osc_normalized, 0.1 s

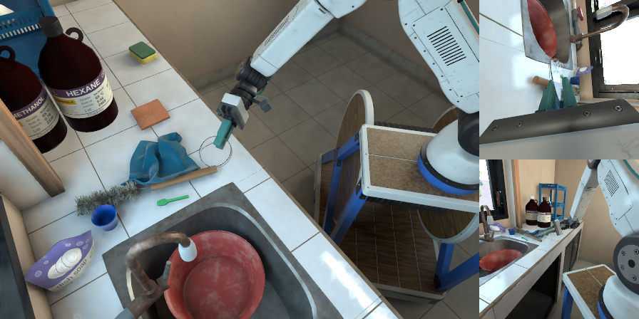R 311 -658 889, 90 -24 -37, 34 -16 93, 14. Camera 866 -503 1555, -60 -11 -79, -19 98 1

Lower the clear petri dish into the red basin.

[0.164, 0.002, -0.014, 0.026, 0.053, 0.052, 0.80]
